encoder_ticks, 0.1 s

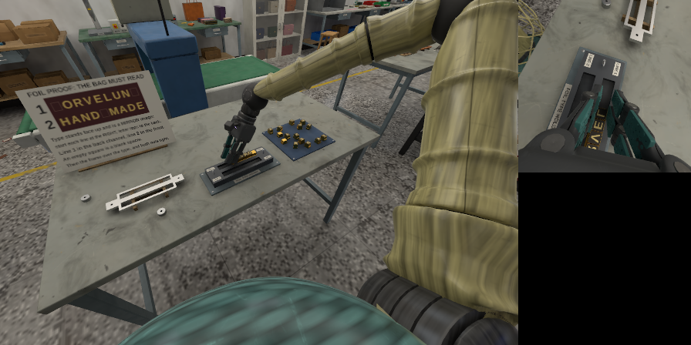R joints 133 38 35 111 -30 -45 -75, 676 -122 64, -10 49 -87, 98 21 0, 19. Torso joints 511. Base. Camera 126 -29 541, 65 -25 -72, -36 -93 0
3557,2485,2451,3307,1705,1537,1196,19,511,0,0,2048

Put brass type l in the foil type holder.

3557,2485,2451,3307,1705,1537,1196,29,511,0,0,2048
